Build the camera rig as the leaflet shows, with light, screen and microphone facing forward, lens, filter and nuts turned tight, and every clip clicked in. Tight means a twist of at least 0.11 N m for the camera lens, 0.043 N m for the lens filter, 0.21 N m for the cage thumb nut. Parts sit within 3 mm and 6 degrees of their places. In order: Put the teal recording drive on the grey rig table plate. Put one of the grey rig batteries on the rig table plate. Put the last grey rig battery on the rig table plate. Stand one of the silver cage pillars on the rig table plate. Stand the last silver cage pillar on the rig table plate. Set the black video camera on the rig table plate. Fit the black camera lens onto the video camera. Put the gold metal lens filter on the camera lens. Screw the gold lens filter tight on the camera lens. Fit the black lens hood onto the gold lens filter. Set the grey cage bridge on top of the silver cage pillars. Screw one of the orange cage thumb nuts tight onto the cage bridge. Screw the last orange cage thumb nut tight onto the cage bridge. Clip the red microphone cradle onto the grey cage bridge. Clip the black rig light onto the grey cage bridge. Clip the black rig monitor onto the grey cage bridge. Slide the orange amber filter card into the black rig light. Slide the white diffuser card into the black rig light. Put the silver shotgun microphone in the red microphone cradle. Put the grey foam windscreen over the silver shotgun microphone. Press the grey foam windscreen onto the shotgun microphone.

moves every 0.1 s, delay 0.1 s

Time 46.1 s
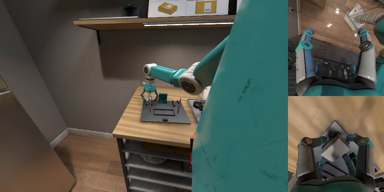C528 R510587398499600500600501490066t500459622i543500623m500539622r454500623e548529336 L387441176501600500558499581126t500573623i573500623m500427623r427500623e421422123 E445528

R500493500
R500484500
R502473498
R507465496
R517460490500498503500t500501500i499500500r501500500
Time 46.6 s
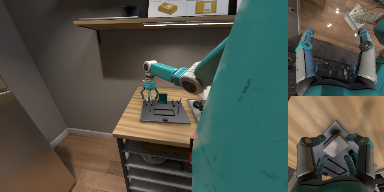C528 R510579397499600500600501491071t500458623i543500623m500542623r457500623e551528337 L387441176501600500558499581126t500573623i573500623m500427623r427500623e422422123 E445528

R530461481500495508500
R542465474501493512500e560505483
R550469470501491514500e577494480
R552473467501490514500e581484474
R553476464501490514500e571487464
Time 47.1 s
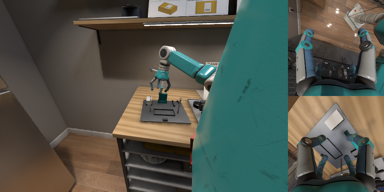C528 R529561386481598502598519502070t500458623i542500623m500542623r458500623e585527327 L387441176501600500558499581126t500573623i573500623m500427623r427500623e421422124 E445528

R554479463502490513500
R556483463503490511500
R556486464503490509500e549486449
R557488463503489508500e544481448
R556489463504489506500
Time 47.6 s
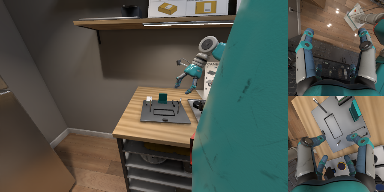C528 R559551366461592502590537522070t500458623i542500623m500542623r458500623e612521299 L387441176501600500558499581126t500573623i573500623m500427623r427500623e421422124 E445528

R555492463505489503500
R554495463505489501500
R555497463504489498500
R554501463504488495500e509489455
R553505463505487492500e503492457
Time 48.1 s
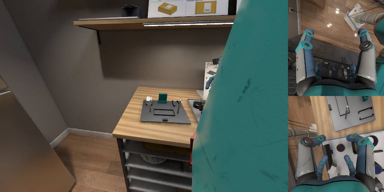C528 R589548345459591502582536543070t500458623i542500623m500542623r458500623e621515272 L387441176501600500558499581126t500573623i573500623m500427623r427500623e421422124 E445528

R550511464505486488500e502489459
R548517465504485483500e501486461
R543525468503485479500e494497466
R533534475502486478500e486512474
R521538484501490482500e480524483
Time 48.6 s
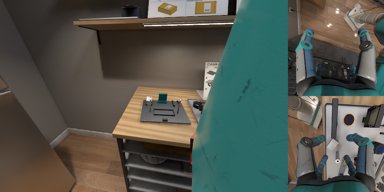C528 R615559326487599501574509566070t500458623i542500623m500542623r458500623e619513253 L387441176501600500558499581126t500573623i573500623m500427623r427500623e421422124 E445528

R510535493500495489500e482523492
R503526498500498495500e489515498
R500511499
hold
hold
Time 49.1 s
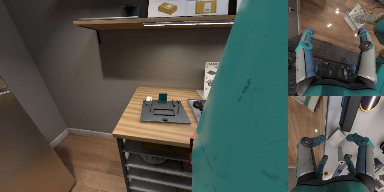C528 R619572323501600501570499572070t500458623i542500623m500542623r458500623e614519250 L387441176501600500558499581126t500573623i573500623m500427623r427500623e421422124 E445528

hold
R500499501
hold
R500499501
R499499501
hold
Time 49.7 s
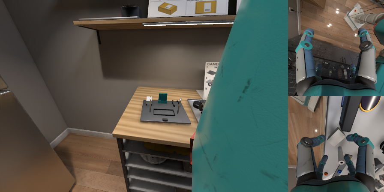C528 R619572323501600501570499572070t500458623i542500623m500542623r458500623e614519251 L387441176501600500558499581126t500573623i573500623m500427623r427500623e421422124 E445528

hold
hold
R500520500
R500540500499499501500
R500539500
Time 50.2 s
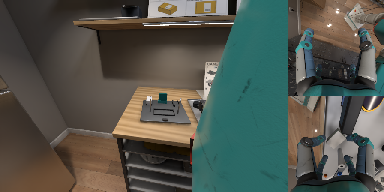C528 R619581323500600500569500572070t500458623i542500623m500542623r458500623e612523251 L387441176501600500558499581126t500573623i573500623m500427623r427500623e421422124 E445528

R500527500500500500500
R500516500
R500507499
hold
hold
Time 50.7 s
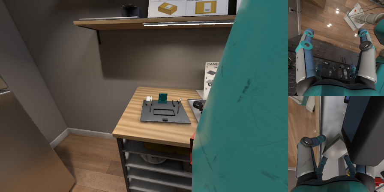C528 R619589323500600500569500572070t500458623i542500623m500542623r458500623e609526252 L387441176501600500558499581126t500573623i573500623m500427623r427500623e421422124 E445528

Rt500504500i496500500m500496500r504500500
R500499500t500512500i488500500m500488500r512500500
Rt500512500i488500500
Rt500512500i488500500m500488500r512500500
Rt500512500i501500500m500488500r499500500
Rt500505500m500490500
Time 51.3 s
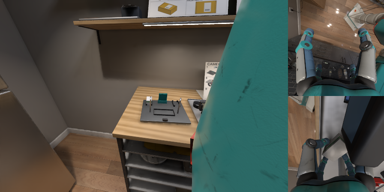C528 R619589323500600500569500572044t500472623i535500624m500530623r465500624e609526252 L387441176501600500558499581126t500573623i573500623m500427623r427500623e421422124 E445528

Rt500505500i501500499m500495500
Rt500502499i496500499m500499499r503500499
Rt500516492i476500492m500480490r524500492
Rt500528483i459500479m500464476r541500479
Rt500535475i451500467m500456463r549500467
hold
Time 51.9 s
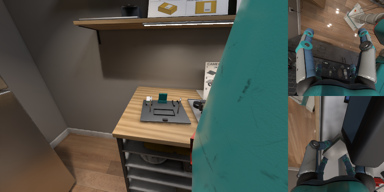C528 R619590323500600500569500572031t500478622i533500622m500523622r467500622e609526252 L387441176501600500558499581126t500573623i573500623m500427623r427500623e421422124 E445528

Rt500533476
hold
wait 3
R500498499
hold
hold
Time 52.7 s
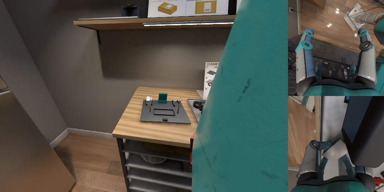C528 R619589323500600500569500572031t500478622i533500622m500523622r467500622e609525252 L387441176501600500558499581126t500573623i573500623m500427623r427500623e421422124 E445528

hold
R500487500
R500474501
R502460508502502502500
R503452518504504506500
R498456534506508510500
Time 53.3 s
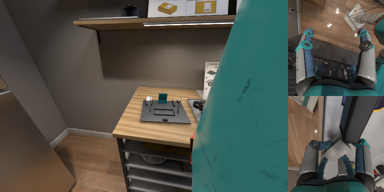C528 R619577325498600503571500571031t500478622i533500622m500523622r467500622e614521253 L387441176501600500558499581126t500573623i573500623m500427623r427500623e421422124 E445528

R490466549507512513500
R478476556505514512500
R467484556502515509500
R460489553500515506500
R456492549498515503500
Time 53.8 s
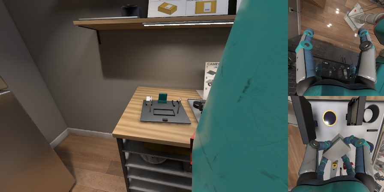C528 R608563352481597513585510552031t500478622i533500622m500523622r467500622e614526277 L387441176501600500558499581126t500573623i573500623m500427623r427500623e421422123 E445528

R453495546497515501500e487505550
R451497544496515500500e486501550
R448500542495516498500
R447503540494517497500
R445507539494517495500
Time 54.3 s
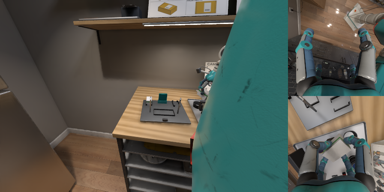C528 R582562377484598511596513525031t500478622i533500622m500523622r467500622e603528306 L387441176501600500558499581126t500573623i573500623m500427623r427500623e421422123 E445528

R447514536494518494500
R453525529494518493500
R462534522494516492500
R477535513496511494500
R492530505498505497500
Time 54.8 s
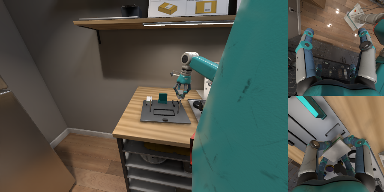C528 R557575393499600501600501493031t500478622i533500622m500523622r467500622e581531325 L387441176501600500558499581126t500573623i573500623m500427623r427500623e422422123 E445528

R499518500
hold
hold
Rt500532477m500457464
hold
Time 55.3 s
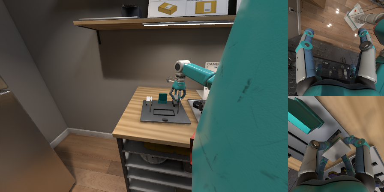C528 R556582394500600500600500491031t500478622i533500622m500523622r467500622e579532325 L387441176501600500558499581126t500573623i573500623m500427623r427500623e421422123 E445528

R501500500500501501500
R501503499
R500504499500501500500
R500504499
R500503500
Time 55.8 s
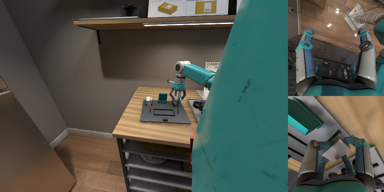C528 R556584394500600500599500490031t500478622i533500622m500523622r467500622e578533325 L387441176501600500558499581126t500573623i573500623m500427623r427500623e421422123 E445528

R501503500
R501503500
R500503499
R500502499
hold
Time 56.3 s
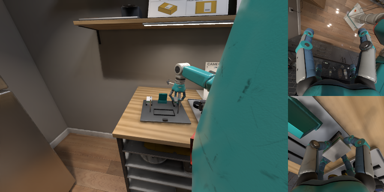C528 R556587394500600500599500490031t500478622i533500622m500523622r467500622e578533324 L387441176501600500558499581126t500573623i573500623m500427623r427500623e421422123 E445528

hold
hold
R500499500
R500502500
R501503500
R501505499
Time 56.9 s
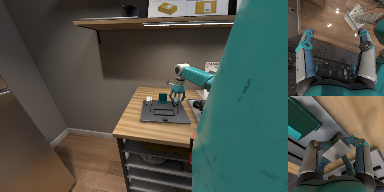C528 R556587394500600500599500490031t500478622i533500622m500523622r467500622e578533325 L387441176501600500558499581126t500573623i573500623m500427623r427500623e421422124 E445528

R501507499
R501510499
R501512499t500532478
R501514499t500533477
R500500502500500500500
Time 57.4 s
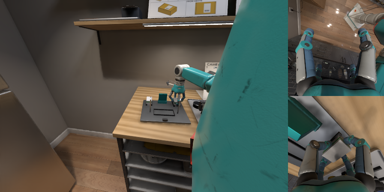C528 R556588395500600501599500490030t500479622i533500622m500523622r467500622e577533325 L387441176501600500558499581126t500573623i573500623m500427623r427500623e421422124 E445528

R501500501
hold
hold
R500501500500500500500
hold
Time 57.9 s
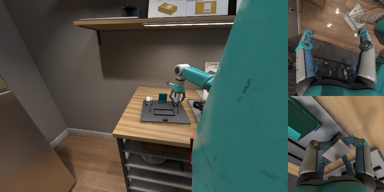C528 R556587394500600501599500490031t500479622i533500622m500523622r467500622e577533325 L387441176501600500558499581126t500573623i573500623m500427623r427500623e421422124 E445528

hold
R501500500
R501499499
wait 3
Rt500525485i462500481m500466478r537500481
Rt500508497i487500497m500488496r512500497
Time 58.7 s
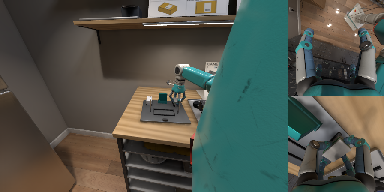C528 R556587394500600501599500490032t500477622i534500623m500523622r466500622e578533324 L387441176501600500558499581126t500573623i573500623m500427623r427500623e421422123 E445528

Rt500499500i501500500m500501500r499500500
Rt500498500i502500500m500502500r498500500
Rt500497500i502500500m500503500r497500500
Rt500496500i503500500m500504500r497500500
R500499500t500482500i513500500m500516500r488500500
Ri514500500m500516500r490500500
Rt500488500i508500500m500513500r494500500
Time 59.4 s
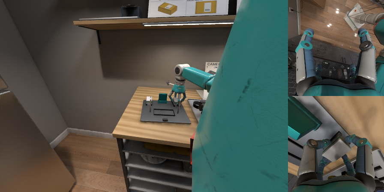C528 R556588394500600501599500490055t500465623i543500623m500533623r458500623e578533324 L387441176501600500558499581126t500573623i573500623m500427623r427500623e421422123 E445528

Ri500500499r501500500
R500496500i495500500
R500488500i495500500
R503478500
R510469500
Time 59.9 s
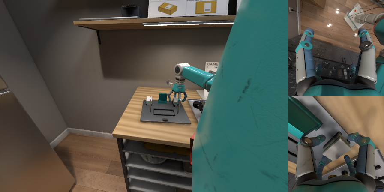C528 R556584394500600501599500490071t500458623i544500623m500542623r457500623e579532324 L387441176501600500558499581126t500573623i573500623m500427623r427500623e421422123 E445528

R521465498499499502500
R538465493499497505500
R552468486499495507500t500505500i495500500m500495500r505500500e540485486
R558473479499494507500t500512500i488500500m500488500r512500500e553476478
R558477473499493507500t500512500i488500500r512500500e554473472
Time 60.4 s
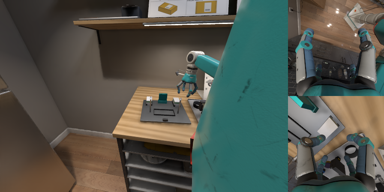C528 R575567390492600500600508495067t500460623i541500623m500540623r459500623e597525319 L387441176501600500558499581126t500573623i573500623m500427623r427500623e421422123 E445528

R556481467500492505500t500510500i489500500m500489500r511500500e551472466
R554484463500491504500t500510497i485500496m500485496r515500496e543477461
R552487459501491502500t500502500i497500500m500498500r503500500e533484458
R550489456501490500500t500508497i488500496m500489496r512500496
R547491453501490499500t500518493i476500489m500477489r523500489
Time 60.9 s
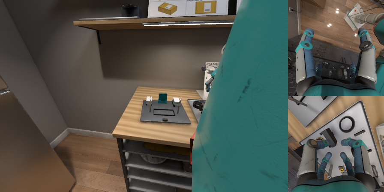C528 R604559370486599499598514511037t500474622i525500622m500525621r475500622e618514297 L387441176501600500558499581126t500573623i573500623m500427623r427500623e421422123 E445528

R545493450501490498500t500504500i494500499m500494499r506500499
R542495448501489496500t500491503i511500504m500510504r489500504e513492448
R540497447502488495500i517500507m500517507r483500507e508493447
R536501448502488494500e503493448
R531504451501489493500e499494452
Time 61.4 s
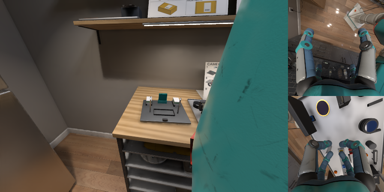C528 R627556342492600500595507531037t500473622i525500622m500525622r475500622e624509268 L387441176501600500558499581126t500573623i573500623m500427623r427500623e421422124 E445528

R522509463501491494500e492506465
R513513477501495496500e490512479
R506509489500498498500e494507490
hold
hold
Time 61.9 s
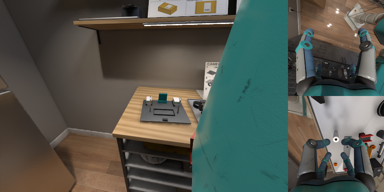C528 R636560328500600501591500542042t500472623i527500623m500527623r473500623e621511257 L387441176501600500558499581126t500573623i573500623m500427623r427500623e421422124 E445528

hold
R500521500t500504500i497500500m500496500r504500500
R499540501499500500500
R499539501i497500500
R500527500t500505498i489500496m500491497r510500497
